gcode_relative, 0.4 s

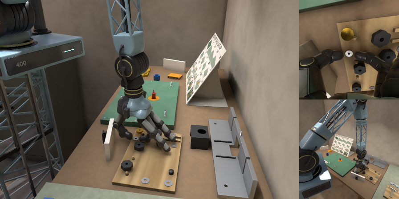R 533 84 18, 1 0 -100, 98 17 1, 26, tips 0 -26 158, 30 125 156, 0 23 160, -30 125 157. Base. Camera 943 -490 518, -47 77 -44, 86 52 -1

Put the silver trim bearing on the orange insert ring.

G91 G1 X0.0 Y0.1 Z-0.2 A0.0 B0.0 C0.0 S15.9
M100 (thumb) 0.0 4.9 -0.4
M100 (middle) 0.0 -5.1 -0.4
